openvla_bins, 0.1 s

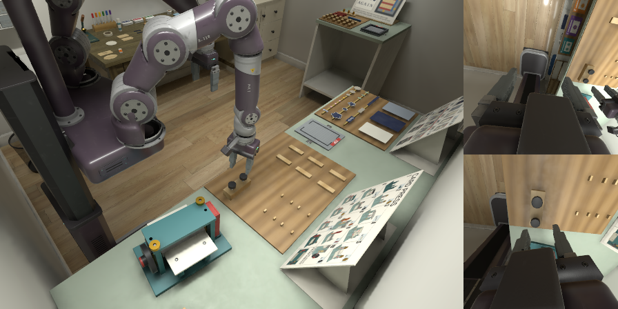R 30 41 955, -6 73 68, 89 35 -30, 48. L -101 -271 1050, -5 72 69, 70 52 -49, 94. Base. Camera 1679, 5 -72 -69

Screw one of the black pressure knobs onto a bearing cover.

134 128 141 129 120 120 131 128 128 128 128 128 128 255 128 128 128
